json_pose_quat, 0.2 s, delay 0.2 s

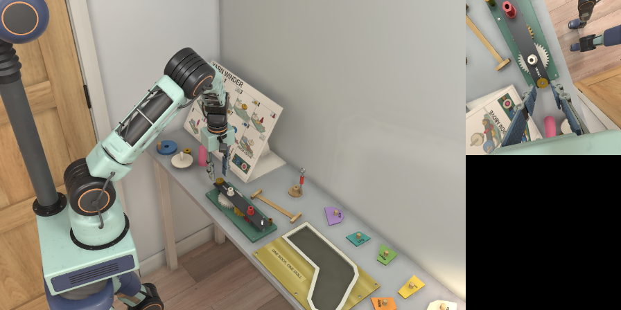R 447 241 90, 0 0 -100, -99 -11 0, 38. Base. Camera 23 -921 1176, 29 72 -63, 93 -38 0
{"arm": {"position": [0.447, 0.241, 0.090], "rotation": [0.001, 0.744, -0.668, 0.000], "gripper": 0.038}, "base": [0.000, 0.000, 0.000]}

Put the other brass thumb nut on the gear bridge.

{"arm": {"position": [0.438, 0.302, 0.106], "rotation": [0.001, 0.913, -0.407, 0.001], "gripper": 0.042}}
